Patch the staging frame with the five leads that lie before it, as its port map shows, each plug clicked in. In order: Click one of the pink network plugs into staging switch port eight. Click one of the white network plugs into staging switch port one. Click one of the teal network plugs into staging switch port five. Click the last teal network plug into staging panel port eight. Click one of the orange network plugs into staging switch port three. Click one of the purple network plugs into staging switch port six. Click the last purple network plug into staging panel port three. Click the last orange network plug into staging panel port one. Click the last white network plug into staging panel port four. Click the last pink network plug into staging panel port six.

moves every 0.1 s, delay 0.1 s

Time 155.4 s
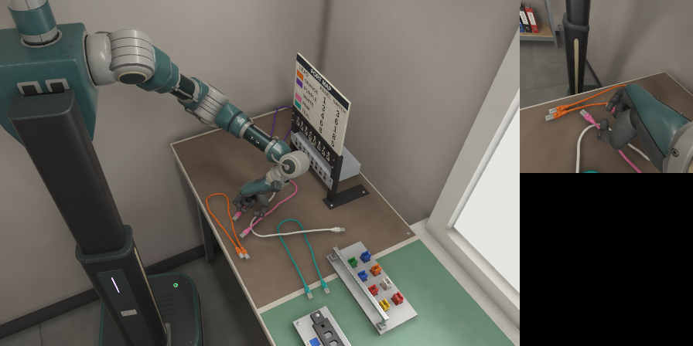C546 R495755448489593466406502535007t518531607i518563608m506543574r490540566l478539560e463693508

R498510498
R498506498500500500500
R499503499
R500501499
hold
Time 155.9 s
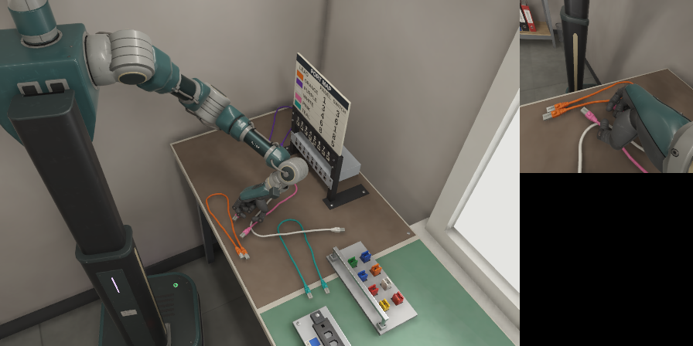C546 R495759448489593466406502535007t518531607i518563608m506543574r490540566l478539560e464693507

hold
R499500500
hold
hold
R499500499
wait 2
R499500499
R499501498
R498501496500501500500
R498501494500502500500
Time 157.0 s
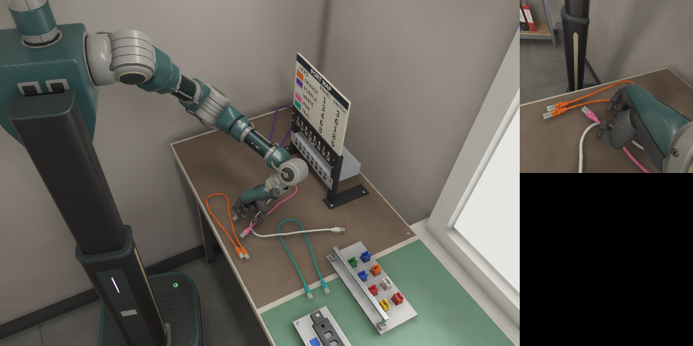C546 R495760447489593466406502535007t518531607i518563608m506543574r490540566l478539560e464693507

R498501494
R498502494500501500500
R497502494500501499500
R497502494500502499500
R497502495
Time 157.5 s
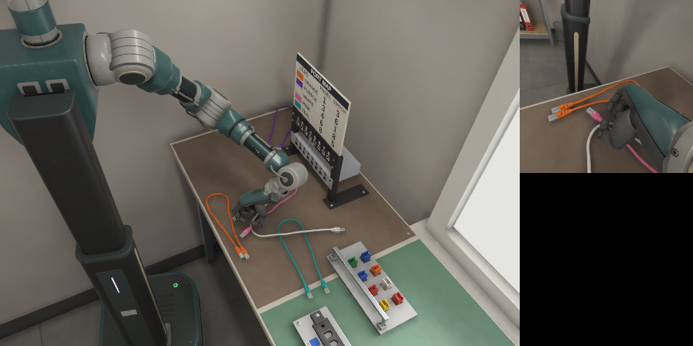C546 R494761444489593466407503538007t518531607i518563608m506543574r490540566l478539560e465694505

R498501495500502500500
R498501494
R498502494500501500500
R497503495500501500500
R497503495500502500500
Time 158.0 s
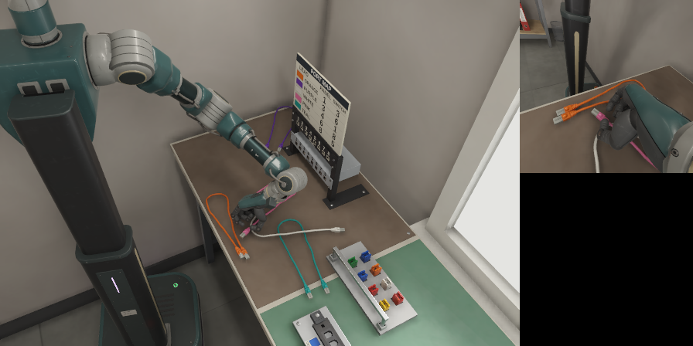C546 R493762441488593466408502540007t518531607i518563608m506543574r490540566l478539560e465695503

R498503495
R498504496
R498505498
R498505499e498503495
R499505499e498504494
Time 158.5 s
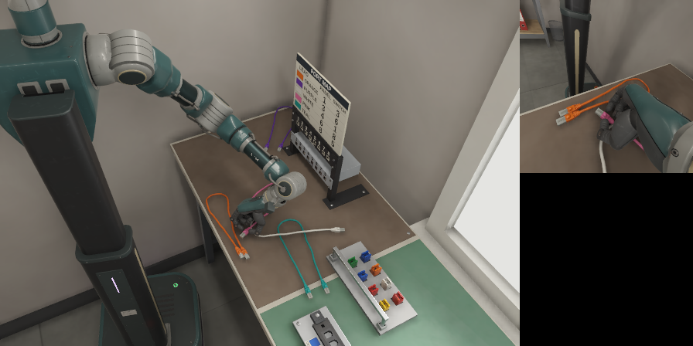C546 R493764440487593467409502542007t518531607i518563608m506543574r490540566l478539560e466696501

R499505499e498503494
R499505500e499502495
R499506500e499502496
R498506500500501499500e500503496
R498505499e500503496
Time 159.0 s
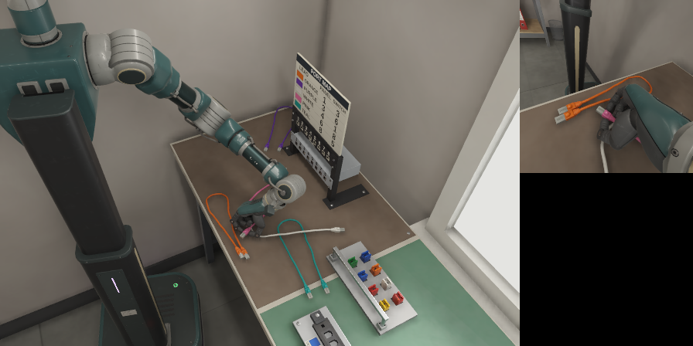C546 R493767440487593466409503542007t518531607i518563608m506543574r490540566l478539560e464698499

R499499500500500500500e502499499
hold
R499500499
hold
hold
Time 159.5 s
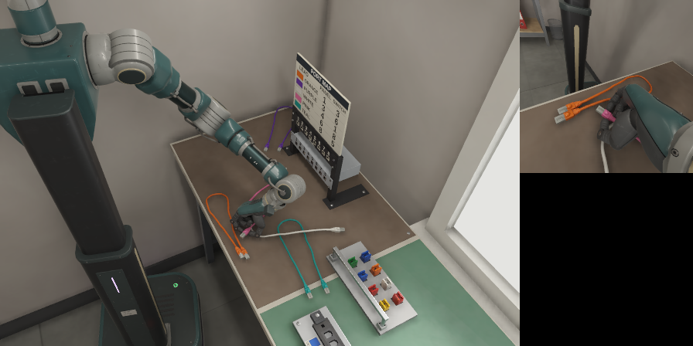C546 R493767440488593466409503542007t518531607i518563608m506543574r490540566l478539560e464698499

hold
Rt500500499
hold
hold
hold
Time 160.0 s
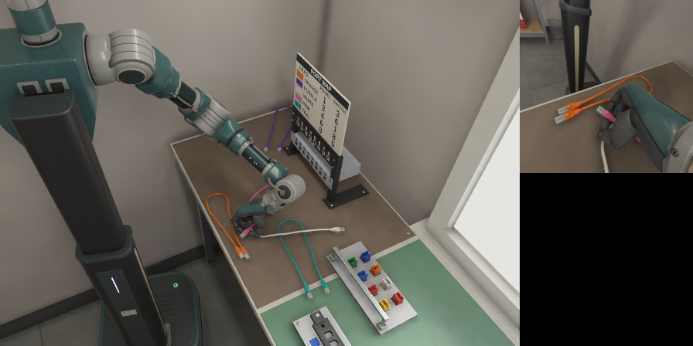C546 R493767440488593466409503542007t517531606i518563608m506543574r490540566l478539560e464698499

hold
Rt500503500i500496500
Rt500504500i501495500
Ri501495500
Rt500504500i501495500
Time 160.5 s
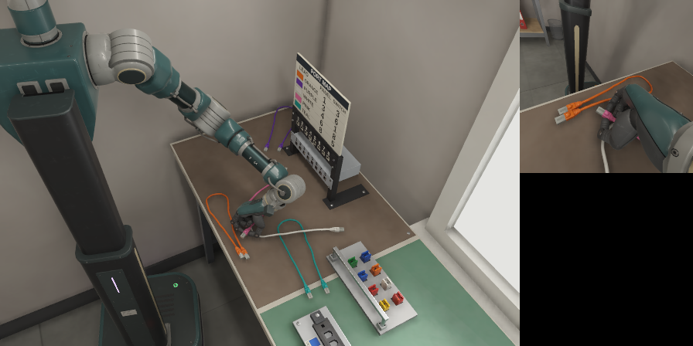C546 R493767440488593466409503542004t518532606i518560608m506543574r490540566l478539560e464698499

Rt500500499i500498499
R499501500t501509495i502490494m500500498r500500498l501501498
Rt502518490i503483489m500500497r500500497
Rt503521488i504481487m500500497r500500497l501500497
Rm500500497r500500497l501500497
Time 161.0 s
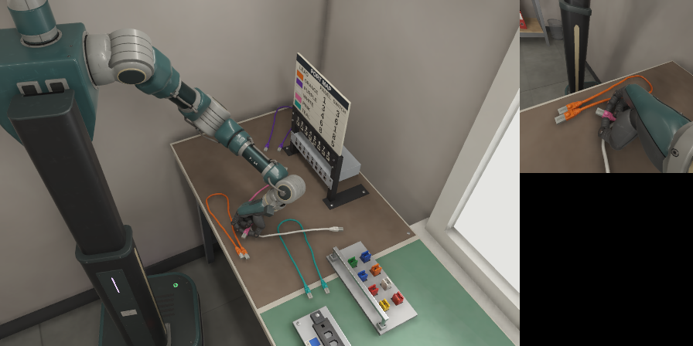C546 R493767440488593466409503542000t518534605i519556607m506543572r490540564l479540558e464698499

Rm500500497r500500497
R498501499t502520488m500500497r500500497l500500498
Ri504481488m500500497r500500497l500500498
hold
Rt503520488m500500497r500501497l500501498
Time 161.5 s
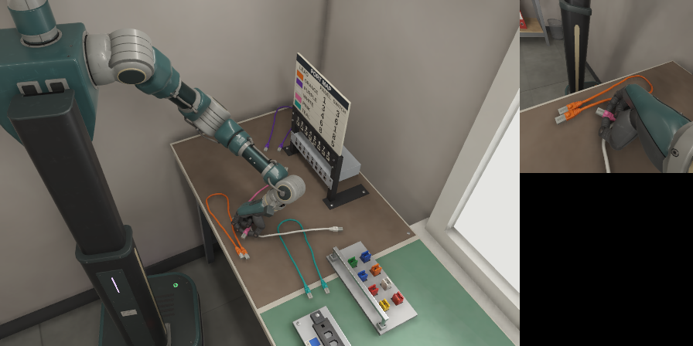C546 R493768439488593466409503542000t517535605i519556607m507543567r490540559l479540554e464698499

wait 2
Rt503521488i504480487m500501498r500501499l500501499
R499501500
hold
Rt503521487m500501499r499501499l500501499
hold
R499500500
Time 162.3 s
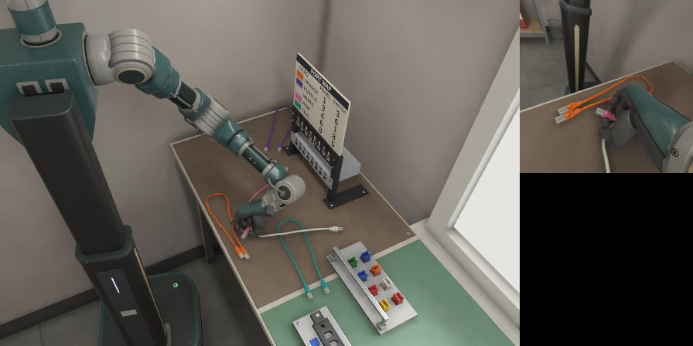C546 R493768439488593466409503542001t518535606i519556607m507545563r490542556l478542551e464698499

R499497500
R499493500
R499487499
R502482501500499500500
R510478507501496501500
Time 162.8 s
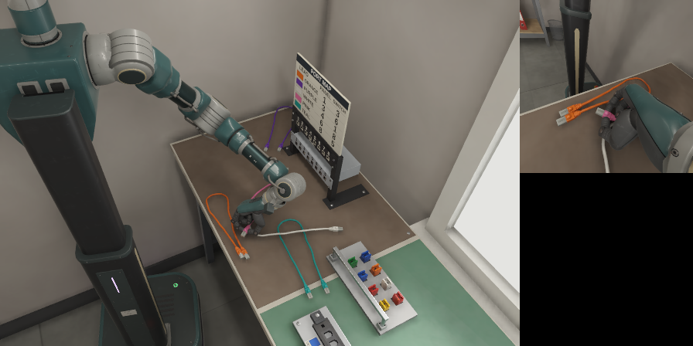C546 R493763440488593466409503542001t518535606i519556608m506545562r490542556l478542551e464697500

R519478512502492501500
R525480514503487501500e513487511
R525484514503483501500e511487512
R521489511502481501500
R515493506501480500500
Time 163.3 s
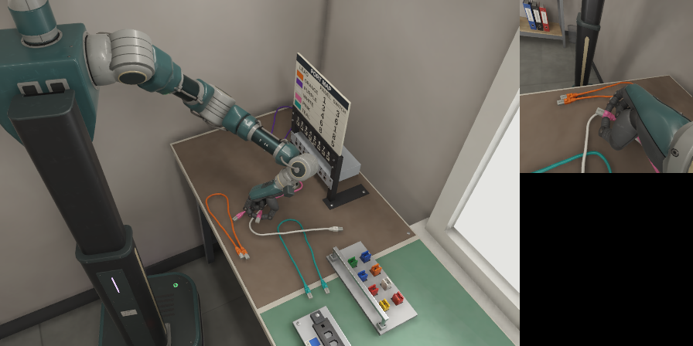C546 R504754446492594468403500522001t518535606i519556608m506545562r490542556l478542551e468692505

R511496503501480500500
R510497502501481499500
R510498502500480499500
R511497502500480499500
R510497501500480500500
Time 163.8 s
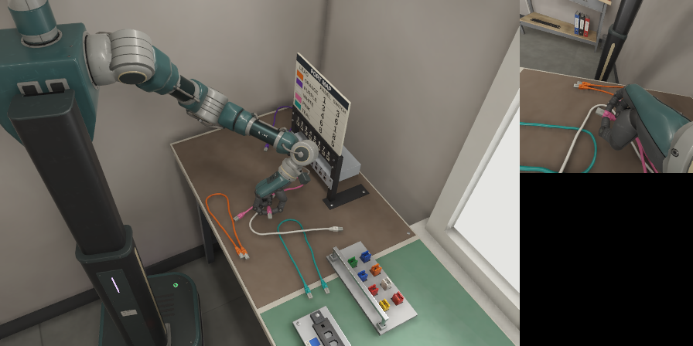C546 R511752448504595468401499487001t518535606i519556608m506545562r490542556l478542551e463694507

R510497501500481500500
R510497501500480499500
R510497501501480499500
R510497501501480499500
R510497501500480500500
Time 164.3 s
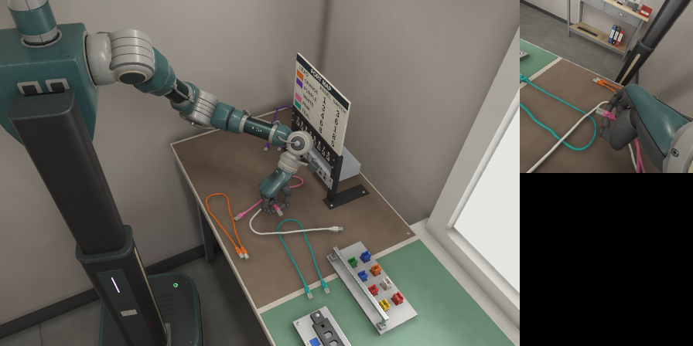C546 R518750449516595472414499450001t518535606i519556608m506545562r490542556l478542551e454698507

R511497501500481500500
R510498502500481499500
R510498503501480499500
R508497504501480499500
R508497506500480499500
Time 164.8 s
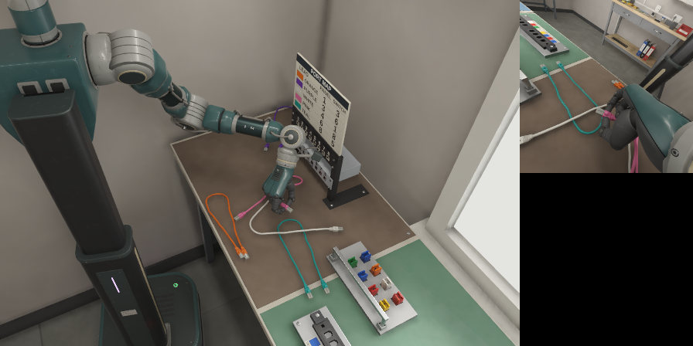C546 R523749450524595478434499425001t518535606i519556608m506545562r490542556l478542551e448700506

R507498507500480499500
R507498508501480500500
R507499508501481500500
R507498508500481499500
R507498508500480499500
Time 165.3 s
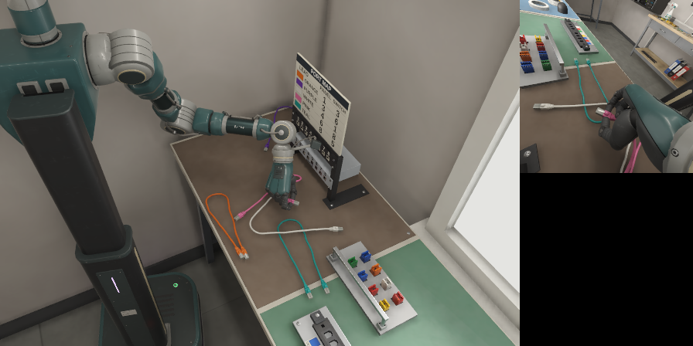C546 R528748455530595488464499407001t518535606i519556608m507545562r490542556l478542551e440703504

R507498508501480499500
R507499508501480500500
R508498508501480500500
R508498508501480499500
R508498509501480498500
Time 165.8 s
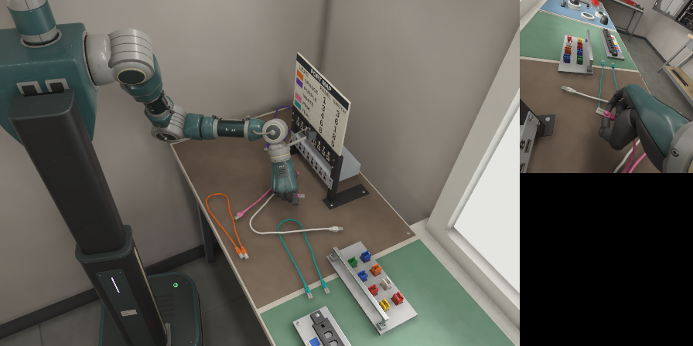C546 R533747460532595499499499400001t518535606i519556608m507545562r490542556l478542551e433706499

R507498510501481498500
R508497512501481498500
R510496515501481497500
R511496519502481496500
R512496520502481495500
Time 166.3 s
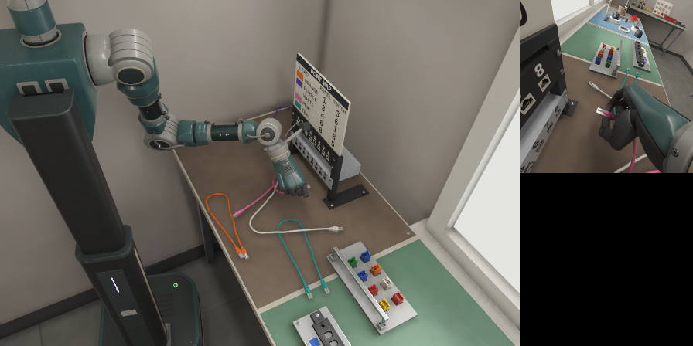C546 R538746467533594511534499406000t517536605i519556608m506545562r490542556l478542551e429709493

R513497521503481495500
R514499519503484495500
R516505517502490497500
R517510512501496499500
R513510508
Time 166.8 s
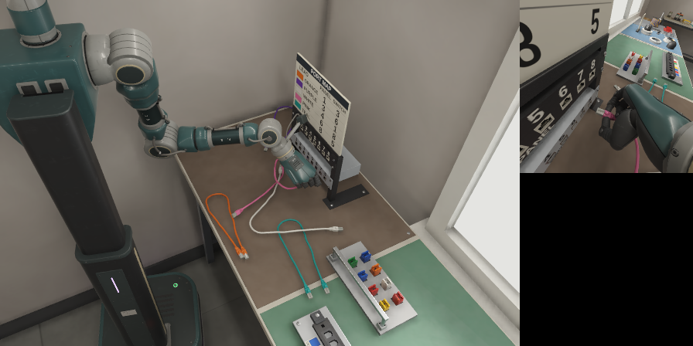C546 R546746478535591523557499418000t517536605i519557608m507545562r490542556l478542551e429710487

R507506504
R503503502
R501501501t503520489i504479485r500501500
R501500500
hold
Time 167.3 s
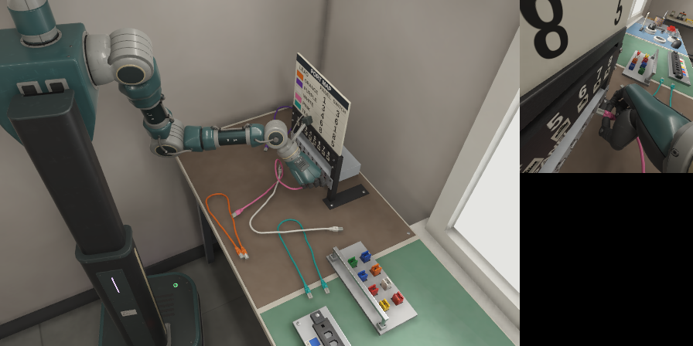C546 R550749480535591523557499418000t517536605i519557608m506545562r490543556l478542551e433710488

hold
R499500499
hold
hold
hold
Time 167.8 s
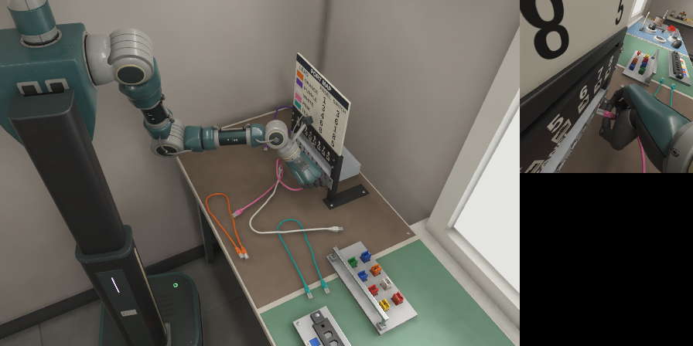C546 R550749480535591523557499418000t516536605i519557608m507545562r490543556l478542551e433710488

hold
hold
R499499499
hold
hold
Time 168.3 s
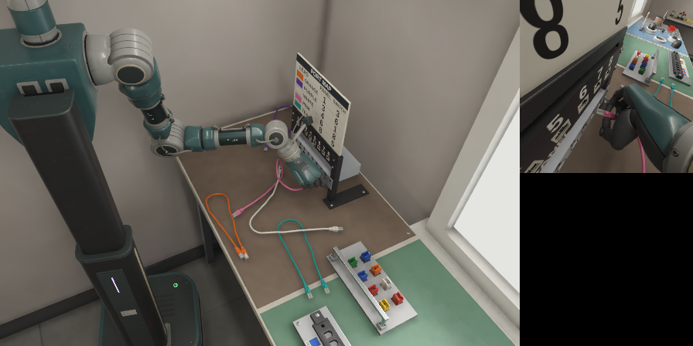C546 R550749480535591523557499418000t516536605i519557608m506545562r490543556l478542551e433710488

hold
hold
hold
hold
hold
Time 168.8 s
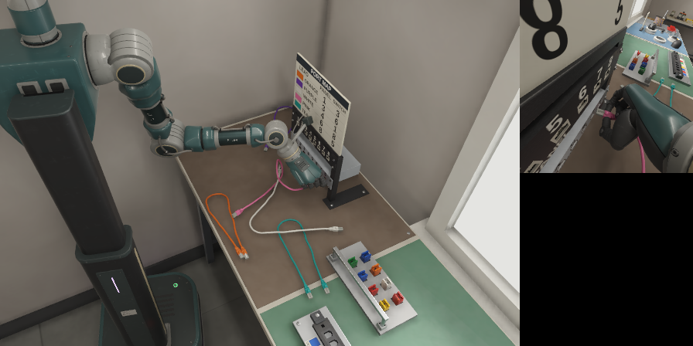C546 R550749480535591523557499418000t516536605i519557608m507545562r490543556l478542551e433710488

hold
hold
R499499498500502498500
R499499496499504497500
R498500494498506496500
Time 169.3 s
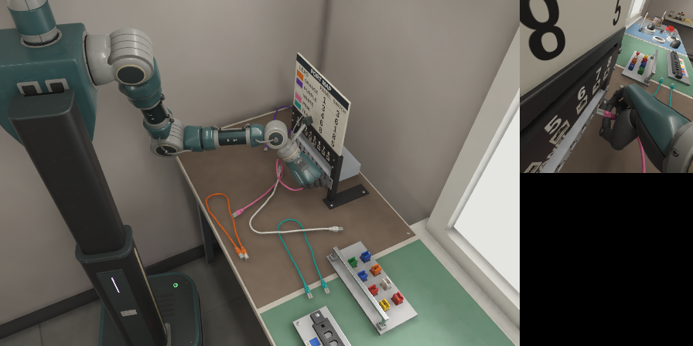C546 R550749479536590523556498417000t516536605i519557608m507545562r490543556l478542551e433710488

R498501493497507496500
R499501494498506497500t505520489i504479484
R499500496499504498500
R499499497
R499499498499502499500
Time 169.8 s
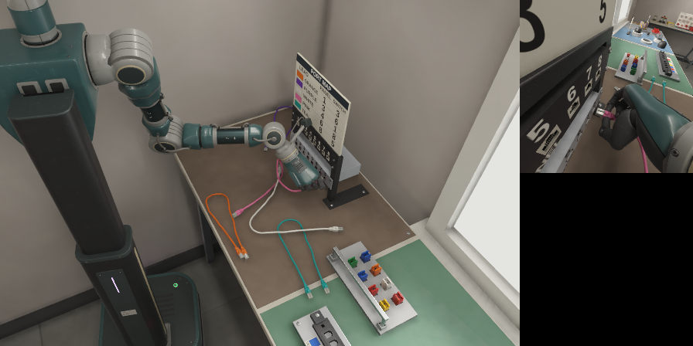C546 R550749477543589516547493412000t517536605i519556608m506545562r490543556l478542551e432709491

hold
hold
R499500499
hold
hold
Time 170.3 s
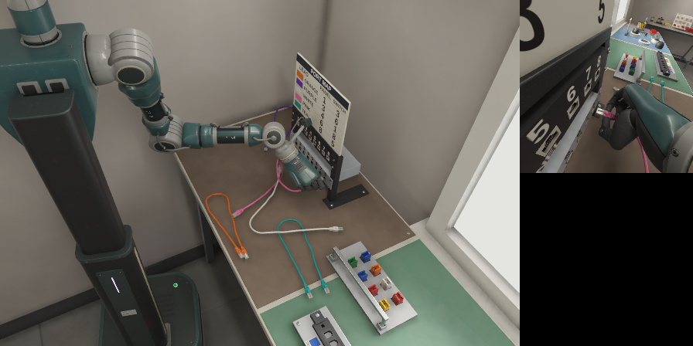C546 R550749476544589515546492412000t517536605i519556608m507545562r490543556l478542551e432709491

hold
hold
hold
hold
hold
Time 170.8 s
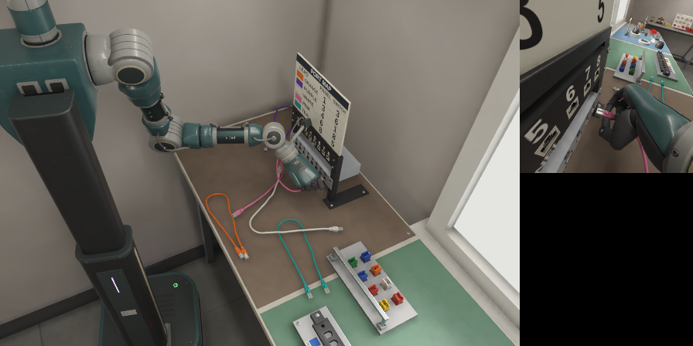C546 R550749476544589515546492412000t517536605i519556608m507545562r490543556l478542551e432709491

hold
hold
Rt504520490
hold
hold
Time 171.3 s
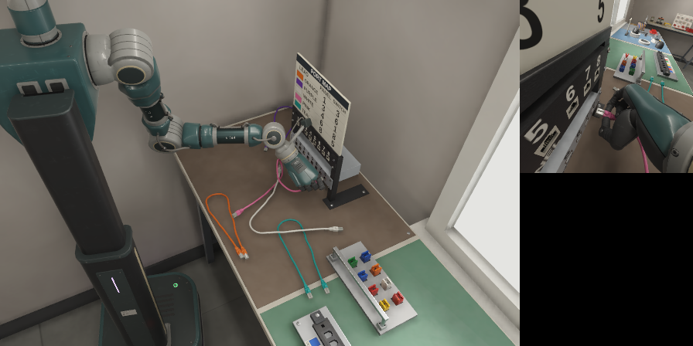C546 R550749476543589515546492412000t517536605i519556608m506545562r490543556l478542551e432709491

hold
hold
R500500500499499499500
R501500501
R501500501498499498500
